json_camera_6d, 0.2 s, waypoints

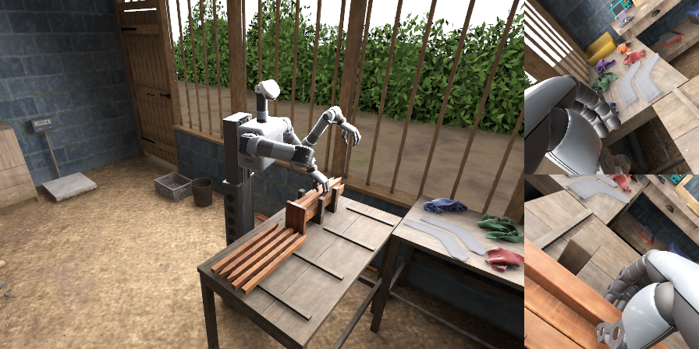R 345 101 1756, 1 90 44, 79 26 -55, 19, tips 17 30 122, 25 66 124, 6 66 124, -14 65 121. L 553 -193 1868, 15 94 32, -77 -9 63, 32, tips 17 -23 123, 26 -71 125, 6 -71 124, -15 -72 121. Base. Camera 1815, 0 -90 -44
{"right": {"position": [0.345, 0.101, 1.756], "rotation": [0.614, -0.350, 0.707, 0.789, 0.265, -0.554], "gripper": 0.019, "thumb": [0.017, 0.030, 0.122], "index": [0.025, 0.066, 0.124], "middle": [0.006, 0.066, 0.124], "ring": [-0.014, 0.065, 0.121]}, "left": {"position": [0.553, -0.193, 1.868], "rotation": [-0.615, 0.342, -0.711, -0.774, -0.092, 0.626], "gripper": 0.032, "thumb": [0.017, -0.023, 0.123], "index": [0.026, -0.071, 0.125], "middle": [0.006, -0.071, 0.124], "ring": [-0.015, -0.072, 0.121]}, "base": [0.000, 0.000, 0.000]}

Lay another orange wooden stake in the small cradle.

{"right": {"position": [0.343, 0.102, 1.756], "rotation": [0.615, -0.350, 0.707, 0.789, 0.266, -0.555], "gripper": 0.004, "thumb": [0.018, 0.053, 0.115], "index": [0.024, 0.051, 0.120], "middle": [0.006, 0.059, 0.122], "ring": [-0.014, 0.060, 0.119]}, "left": {"position": [0.551, -0.194, 1.867], "rotation": [-0.615, 0.343, -0.710, -0.774, -0.092, 0.626], "gripper": 0.032, "thumb": [0.017, -0.022, 0.123], "index": [0.025, -0.071, 0.125], "middle": [0.006, -0.071, 0.124], "ring": [-0.015, -0.072, 0.121]}, "base": [0.000, 0.000, 0.000]}
